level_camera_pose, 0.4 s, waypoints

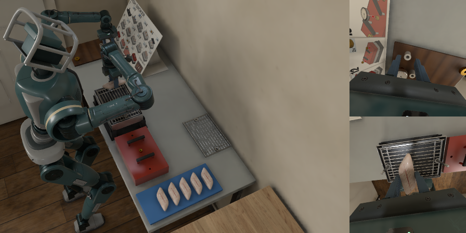R -256 1291 1252, 0 100 0, 55 0 -84, 38. L -352 1460 1726, 0 100 1, -89 0 -46, 36. Base. Camera 2319, 2 78 63, 100 -3 0
R436823563500600500555500416038 L412865681500600501411500454036 B500500500

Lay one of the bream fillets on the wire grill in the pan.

R432839572500600500546500411037
